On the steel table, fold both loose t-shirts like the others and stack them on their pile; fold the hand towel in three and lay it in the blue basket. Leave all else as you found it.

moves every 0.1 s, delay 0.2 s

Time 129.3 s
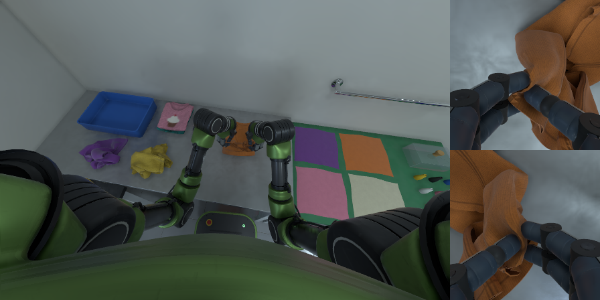C561 R528657339497600506547507412000t500488645i512505647m488504646e548656254 L499657345505600504577493563000t500508645i512495647m488496646e450655271 E505562

R506512529 L505512530500498500500
R506514532501502499500 L506514533500498500500
R506515533501502500500 L506515533500497500500
R505516532501503500500 L506516532
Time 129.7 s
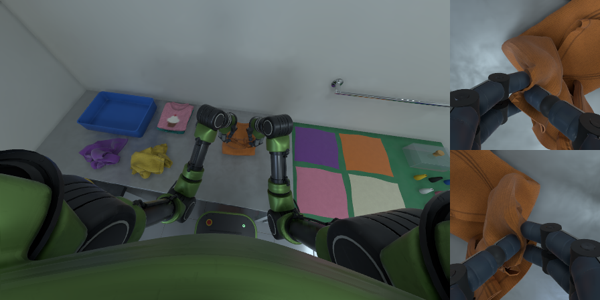C561 R530661349496600505545506411000t500488645i512505647m488504646e548655260 L501661355505600504576494565000t500508645i512495647m488496646e452653277 E505562

R505516530 L505515529501497500500
R504516526500502500500 L504516526
R504516523500502500500 L504516523501498500500
R504516521500503499500 L504517521500498500500
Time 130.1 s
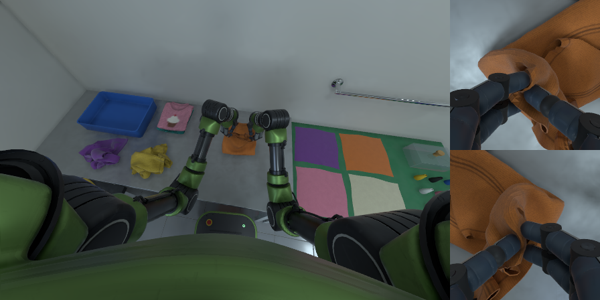C561 R532667360497600506542507410000t500488645i512505647m488504646e548654266 L503667365505600504574494567000t500508645i512495647m488496646e454651282 E505562

R504517520 L504517520500497500500
R504519520500503499500 L504518520
R503520520 L503520519501498500500
R503521518500502500500 L503520519501498500500
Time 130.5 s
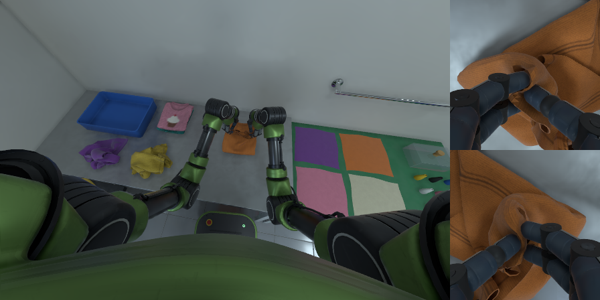C561 R533673367498600505540506408000t500488645i512505647m488504646e548652270 L505673373504600504572494569000t500508645i512495647m488496646e456650286 E505562

R503520517500502500500 L503521517500498500500
R503519515 L502519515500498500500
R502517513501502500500 L502517513500498500500
R501515509 L502514510
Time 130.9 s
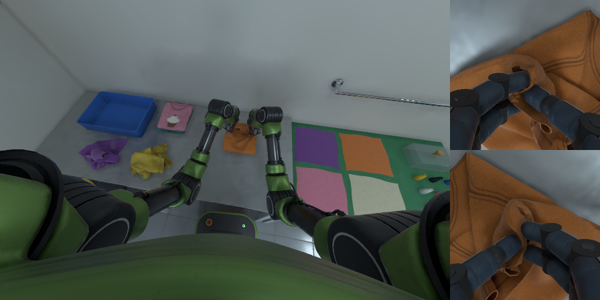C561 R534680373498600504538505407000t500488645i512505647m488504646e548651272 L506680379504600504570495571000t500508645i512495647m488496646e457648289 E505562

R501511507500502500500 L501512507
R501508505 L501508505501499500500
R501505503 L500505503
R500502501
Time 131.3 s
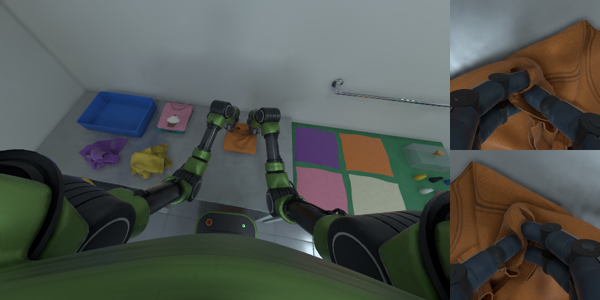C561 R535686378498600504536505407000t500488645i512505647m488504646e548651275 L507686383504600503569495572000t500508645i512495647m488496646e458647291 E505562

R500500500501500500500
hold
hold
hold
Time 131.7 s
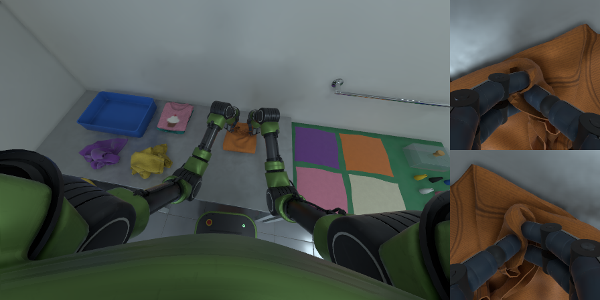C561 R535687378498600505535505406000t500488645i512505647m488504646e548651275 L507687384504600504569494572000t500508645i512495647m488496646e458647291 E505562

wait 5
Rt500517492i500487493m500488494 Lt500485493i500512494m500512494
Rt500508495i500496496m500497497 Lt500495496i500503496m500502497
Rt500494499i500512499m500512500 Lt500510500i500488499m500488500
Rt500486500i500519500m500520500 Lt500518501i500481500m500480500
Rt500484502i500520501m500521501 Lt500519502i500480501m500480501
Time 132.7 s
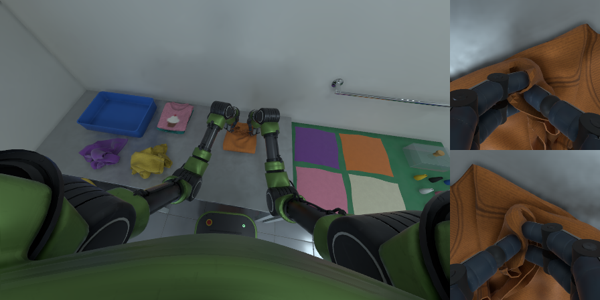C561 R535687378498600505535505407002t500488644i512507646m488507646e548651275 L507687384504600504569494572000t500509643i512493646m488493646e458647291 E505562

Rt500490501i500512501m500513501 Lt500511501i500488501m500488501
Rt500497500i500505500m500505500 Lt500504500i500495500
Ri500501500 Li500499500m500499500
hold
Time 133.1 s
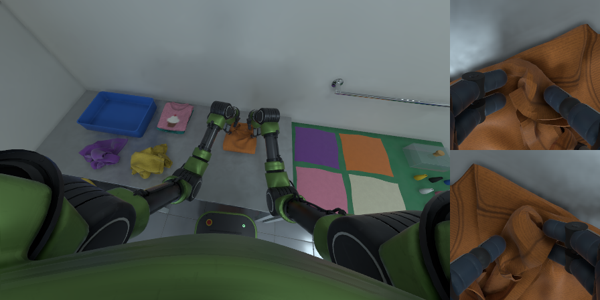C561 R535687378498600505535505407034t500474645i512525647m488525646e548651275 L507687384504600504569494572034t500527645i512475647m488475647e458647291 E505562

R501500500 L499500500
L499500501
R502500501 L499500502
R502500502 L499500503
R502500504 L499500504
R502500504 L499500504
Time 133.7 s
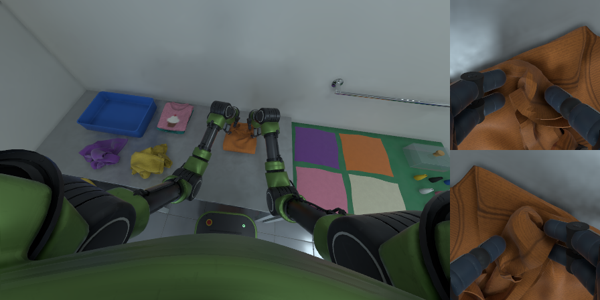C561 R536687379498600505535505407034t500474645i512525647m488525646e548650275 L507687385504600504569494573034t500527645i512475647m488475647e458647292 E505562

R502500505 L500500505
R502500505 L500500505
R502500507 L501500507
R502500508 L501500509
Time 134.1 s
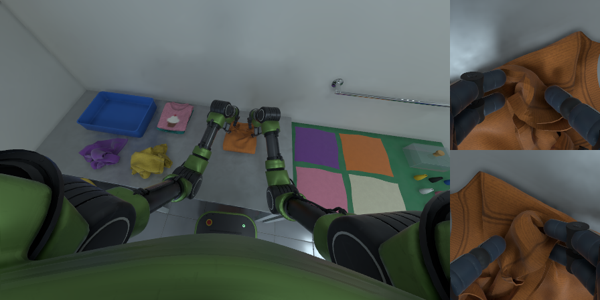C561 R537687381498600505535505407034t500474645i512525647m488525646e548650277 L507687387504600504569495573034t500527645i512475647m488475647e458646293 E505562

R502500510 L502500511
R502500512 L502500512
R502501513 L502500513
R502500514 L502500514
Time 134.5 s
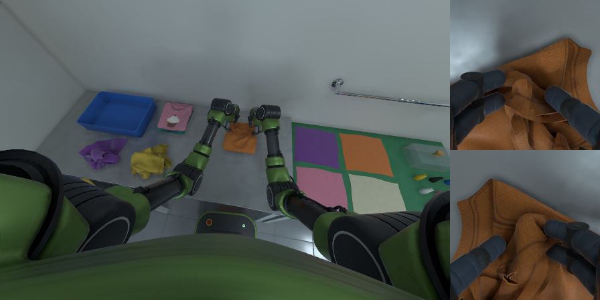C561 R538688384498600505535505407034t500474645i512525647m488525646e548648280 L507688391504600504569495572034t500527645i512475647m488475647e459644297 E505562

R502500514 L502500514
R502499514 L502500514
R503499514 L502499513
R503500514 L501499514
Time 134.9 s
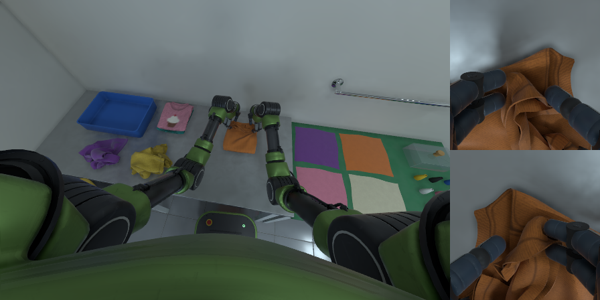C561 R538688389498600505535505407034t500474645i512525647m488525646e548647283 L508688395504600504569495572034t500527645i512475647m488475647e460642300 E505562

R503499514 L501499514
R503499514 L501499514
R503499514 L502499513
R503499511 L502499511
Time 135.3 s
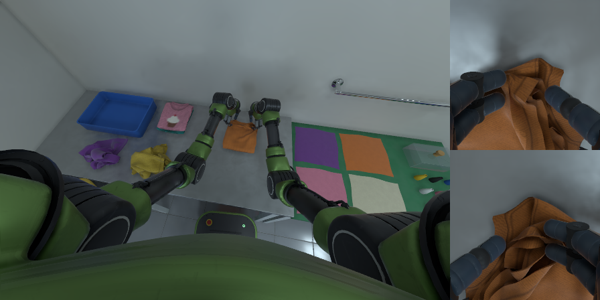C561 R540688395498600505535505407034t500474645i512525647m488525646e549643289 L509688401504600504569495573034t500527645i512475647m488475647e462638305 E505562

R503498508 L501498508
R503496504 L500496506
R503492501 L498492504
R504487500 L497487502
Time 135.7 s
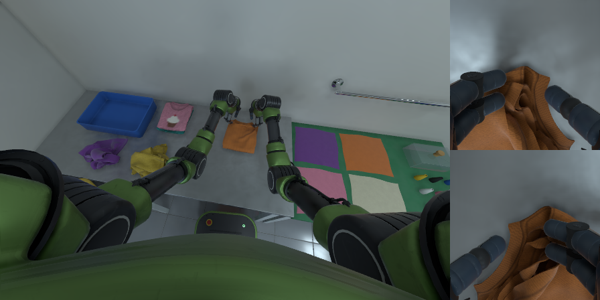C561 R541688398498600505535505407034t500474645i512525647m488525646e549642292 L510688404504600504569495572034t500527645i512475647m488475647e463635308 E505562

R505481500 L495481501
R505476499 L494476501
R506473499 L493473501
R506474499 L493474501
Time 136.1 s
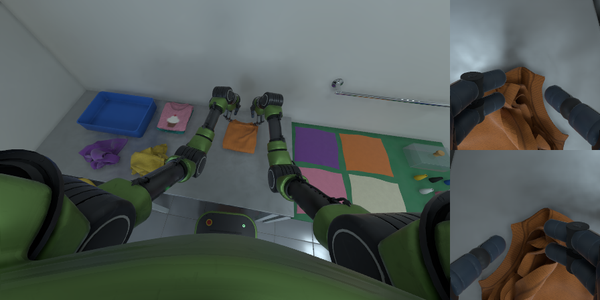C561 R542683398498600505535506407034t500474645i512525647m488525646e550641293 L509683405504600504569494572034t500527645i512475647m488475647e463635309 E505562

R505479499 L494479500
R503485499 L496485500
hold
hold
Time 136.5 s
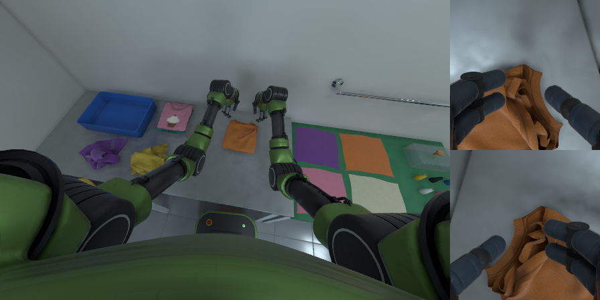C561 R544675398498600505535506407034t500474645i512525647m488525646e550640294 L507675406504600504569494572034t500527645i512475647m488475647e462634310 E505562

hold
R500498497500499500500t500498500i500502500m500502500 L500498498t500502500i500498500m500498500
R501498495t500496500i500504500m500504500 L500498498500501501500t500504500i500496500m500496500
R502499491501497500500 L500498497500503501500t500503500
R503499486501495500500 L500498497500505501500
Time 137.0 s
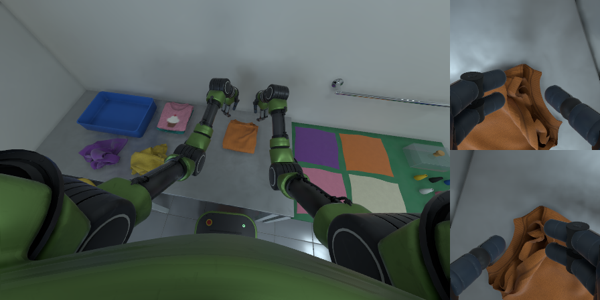C561 R545674398498600505536505407036t500473645i512526647m488526646e551640294 L506674406504600504569494572036t500528645i512474647m488474647e462634310 E505562

R504499481501493500500 L500498496500506502500
R504498477502491500500 L500498495500508502500
R504499473502489500500 L502498493500510503500
R504499470502488500500 L502498492501512503500
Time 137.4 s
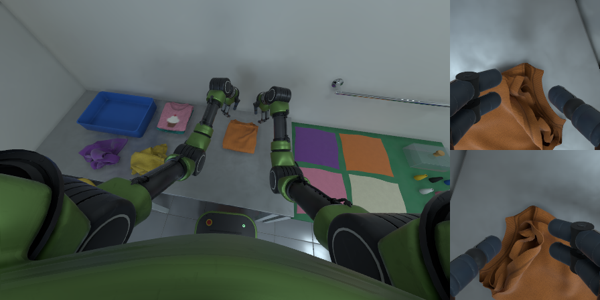C561 R546674393498600506541506409042t500470645i512529647m488529646e552643289 L506674405502600504573496568042t500530645i512471647m488471647e462634311 E505562

R504499468502487500500 L503498492501513503500
R502499468503486500500 L504498491501514503500
R501499469503486500500 L506498491500515504500
R500499470503486500500 L507499491500515504500
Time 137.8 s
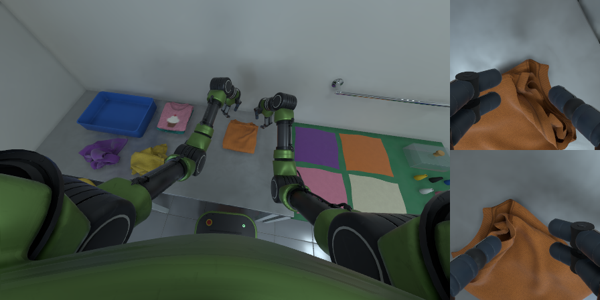C561 R547674385497600508552509415042t500470645i512529647m488529646e552647283 L507673403499600505581498559042t500530645i512471647m488471647e462634310 E505562

R499499472502486500500 L508499492500515504500
R498499473502486500500 L508499492500515504500
R497500474502486500500 L508499492500516504500
R496501475502486500500 L509499492501515503500
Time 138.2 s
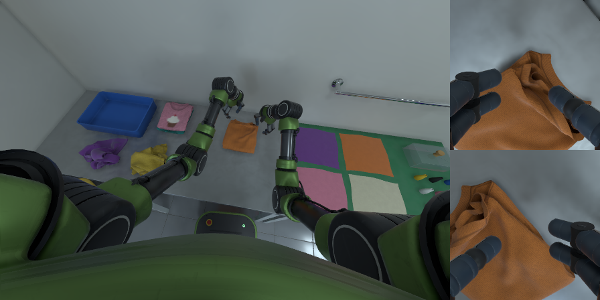C561 R547674374495599512567512427042t500470645i512529647m488529646e553651273 L509673400495600506591502542042t500530645i512471647m488471647e464633311 E505562

R494502476502486501500 L510500492501514503500
R492503477502486501500 L511500492501513503500
R489503478502486501500 L514501492501513504500
R487505479502486501500 L517501492501512504500
